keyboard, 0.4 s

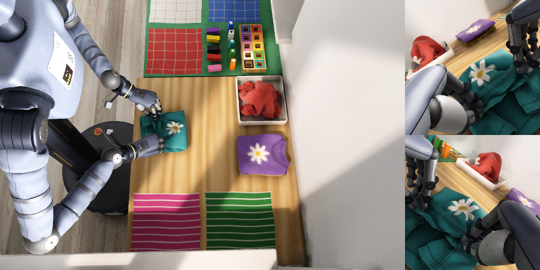R -174 1182 444, 19 93 32, 87 -31 38, 0, tips 15 44 124, 22 52 126, 4 52 126, -13 51 122, -28 52 110. L -188 1182 555, 26 93 -26, -94 31 17, 0, tips 14 -40 124, 21 -52 126, 4 -52 125, -13 -51 123, -29 -53 110. Base. Camera 1985, 1 93 37, 100 -1 0

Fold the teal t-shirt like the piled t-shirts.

R> d5 r4 k3 j8 z46 thumb -1 -34 5 index 0 26 1 middle 0 24 2 ring 0 15 -2 little 1 18 -1 L> d4 r4 w1 i2 j8 z45 thumb -1 32 6 index 0 -25 2 middle 0 -19 1 ring 1 -15 -1 little 2 -16 -1
